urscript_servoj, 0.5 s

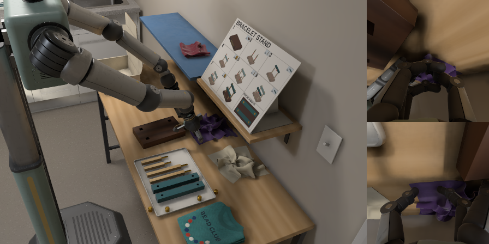R joints 51 6 -79 40 -38 -33 9, 660 -64 18, 35 1 -94, -3 100 0, 38, tips 0 -29 145, 23 102 129, 0 27 147, -23 98 133. L joints 59 18 -101 50 -24 -2 -18, 673 74 39, 38 -38 -85, 73 69 1, 1, tips 0 9 144, 23 18 115, 0 -10 146, -23 18 115. Torso joints 934. Base. Camera 52 -1204 1113, 33 72 -61, 92 -39 3
servoj([0.8936, 0.0988, -1.3806, 0.6951, -0.6614, -0.5795, 0.1633]) # right
rq_move(179) # right
set_thumb([0.000, -0.029, 0.145]) # right
set_index([0.023, 0.102, 0.129]) # right
set_middle([0.000, 0.027, 0.147]) # right
set_ring([-0.023, 0.098, 0.133]) # right
servoj([1.0254, 0.3133, -1.7645, 0.8776, -0.4146, -0.0310, -0.3141]) # left
rq_move(254) # left
set_thumb([0.000, 0.009, 0.144]) # left
set_index([0.023, 0.018, 0.115]) # left
set_middle([0.000, -0.010, 0.146]) # left
set_ring([-0.023, 0.018, 0.115]) # left
set_torso([0.934])
set_base([0.000, 0.000, 0.0000])

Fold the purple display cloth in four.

servoj([0.8921, 0.0949, -1.3812, 0.6840, -0.6575, -0.5708, 0.1583]) # right
rq_move(230) # right
set_thumb([0.000, -0.015, 0.142]) # right
set_index([0.023, 0.098, 0.133]) # right
set_middle([0.000, 0.008, 0.142]) # right
set_ring([-0.023, 0.100, 0.131]) # right
servoj([1.0256, 0.3121, -1.7645, 0.8746, -0.4152, -0.0289, -0.3144]) # left
rq_move(255) # left
set_thumb([0.000, 0.006, 0.143]) # left
set_index([0.023, 0.019, 0.115]) # left
set_middle([0.000, -0.003, 0.143]) # left
set_ring([-0.023, 0.019, 0.115]) # left
set_base([0.000, 0.000, -0.0004])
